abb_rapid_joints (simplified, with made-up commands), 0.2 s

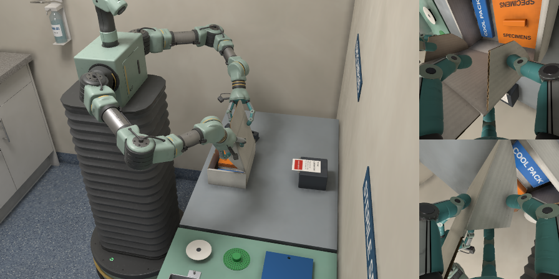R joints 75 45 -87 101 -98 54 24, 532 -92 183, 16 65 -75, -96 -6 -27, 56, tips 0 -37 147, 30 18 147, -31 18 147. L joints 83 44 -98 101 -92 45 148, 531 79 183, 16 -65 -74, -30 69 -66, 57, tips 0 37 147, 31 -18 147, -31 -18 147. Torso joints 437. Base. Camera 825 -1433 1191, -23 78 -58, 97 25 -4
T_ROB_R: MoveAbsJ [75.0,45.5,-86.6,101.0,-97.6,53.9,23.9], v10, fine, tool0;
T_ROB_R: g_MoveTo 56.5;
T_ROB_R: Set_thumb [0.0,-37.3,146.8];
T_ROB_R: Set_index [30.4,18.1,146.6];
T_ROB_R: Set_middle [-31.3,17.9,146.6];
T_ROB_L: MoveAbsJ [82.6,43.9,-97.9,101.3,-91.7,45.2,147.7], v10, fine, tool0;
T_ROB_L: g_MoveTo 56.6;
T_ROB_L: Set_thumb [0.0,36.7,146.8];
T_ROB_L: Set_index [30.7,-18.5,147.0];
T_ROB_L: Set_middle [-31.4,-18.4,146.8];
Set_torso [437.3];
Set_base [0.0,0.0,0.0];

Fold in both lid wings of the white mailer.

T_ROB_R: MoveAbsJ [73.9,46.4,-86.3,102.5,-98.0,52.1,22.5], v30, fine, tool0;
T_ROB_R: g_MoveTo 54.9;
T_ROB_R: Set_thumb [0.0,-35.7,146.6];
T_ROB_R: Set_index [30.8,16.4,146.6];
T_ROB_R: Set_middle [-31.8,17.9,146.6];
T_ROB_L: MoveAbsJ [82.2,44.5,-98.3,102.9,-93.3,43.8,147.5], v40, fine, tool0;
T_ROB_L: g_MoveTo 53.9;
T_ROB_L: Set_thumb [0.0,35.7,145.8];
T_ROB_L: Set_index [30.9,-18.4,146.9];
T_ROB_L: Set_middle [-28.3,-16.7,146.0];
Set_base [-0.1,-0.1,0.0];
